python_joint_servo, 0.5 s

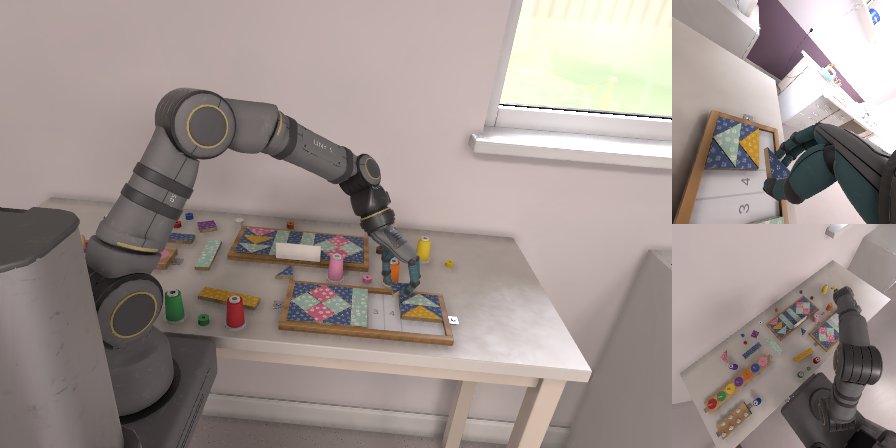R joints 34 27 -18 93 -33 58 97, 294 -411 80, 0 0 -100, -62 -78 -1, 25, tips 13 20 104, 20 58 105, 6 58 105. Torso joints 451. Base. Camera -431 -306 567, 89 2 -46, 6 -100 7
arm.servo_j([0.585, 0.474, -0.318, 1.631, -0.582, 1.008, 1.686])
arm.gripper.move(0.025)
arm.move_thumb(0.013, 0.020, 0.104)
arm.move_index(0.020, 0.058, 0.105)
arm.move_middle(0.006, 0.058, 0.105)
torso.move(0.451)
base.move(0.000, 0.000, 0.000)

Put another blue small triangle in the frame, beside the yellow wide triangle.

arm.servo_j([0.643, 0.597, -0.349, 1.610, -0.558, 0.922, 1.731])
arm.gripper.move(0.023)
arm.move_thumb(0.013, 0.022, 0.105)
arm.move_middle(0.006, 0.056, 0.105)
